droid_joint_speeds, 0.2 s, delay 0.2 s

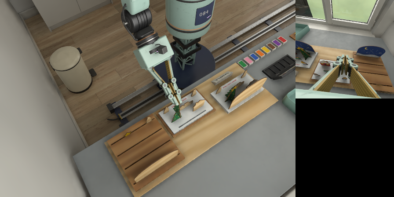R joints 62 43 131 -67 -44 8, 541 -502 190, 73 0 -68, 0 -100 0, 2. Torso joints 149. Camera 895 -783 965, -47 21 -86, 54 84 -8

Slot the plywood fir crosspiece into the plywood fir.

[0.00, 0.08, -0.01, 0.06, -0.03, -0.09, 1.00, 0.000]
